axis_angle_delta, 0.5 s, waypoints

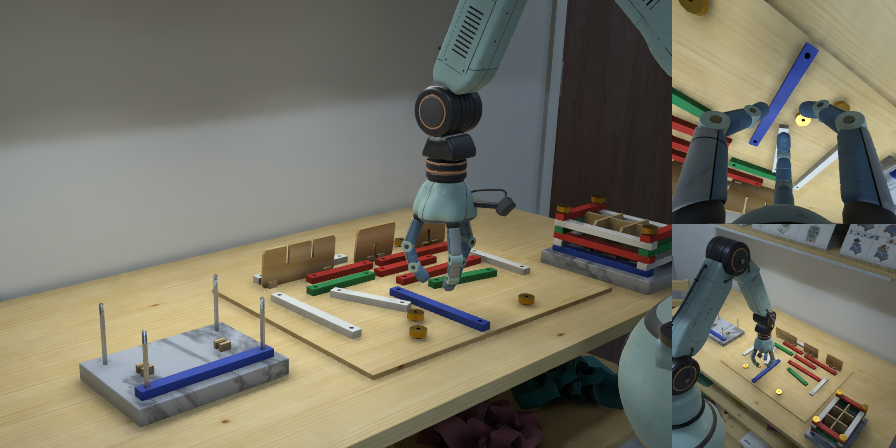R 413 22 73, -2 0 -100, 0 100 0, 41, tips 0 -28 147, 25 14 147, -25 14 147. Base. Camera -398 964 514, 72 -64 -28, -66 -75 1

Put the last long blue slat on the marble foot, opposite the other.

position: 0.5 -0.1 -5.2; rotation: 0.01 -1.00 -0.08 1.2; gripper: 4.0; thumb: 0.0 0.0 0.1; index: 0.0 0.0 0.0; middle: 0.0 0.0 0.0
